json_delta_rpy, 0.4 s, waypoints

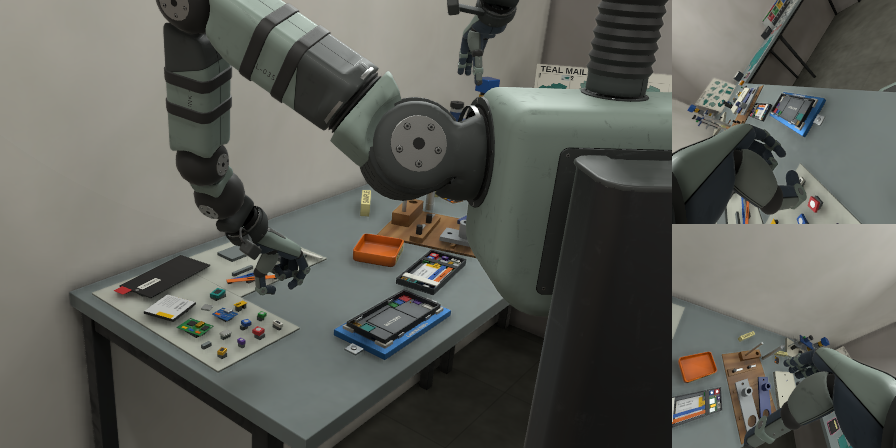R 561 12 403, 0 0 -100, 100 0 0, 81, tips 13 -10 103, 18 89 104, 3 90 105, -11 90 102. L 304 346 102, 0 0 -100, -52 86 0, 13, tips 15 -22 90, 15 -57 92, 5 -37 63, -9 -34 56. Base. Camera -659 372 618, 92 -10 -38, -9 -99 5

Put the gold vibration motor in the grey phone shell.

{"right": {"position": {"x": 0.3, "y": -0.4, "z": 0.0}}, "left": {"position": {"x": -22.7, "y": 61.7, "z": -42.5}, "rotation": {"roll": 0.2, "pitch": 0.4, "yaw": 24.8}, "thumb": {"thumb_x": 0.1, "thumb_y": 0.2, "thumb_z": 0.0}, "index": {"index_x": 0.1, "index_y": 0.1, "index_z": -0.3}, "middle": {"middle_x": 0.0, "middle_y": -0.8, "middle_z": -0.5}, "ring": {"ring_x": 0.0, "ring_y": 0.0, "ring_z": -0.4}}}
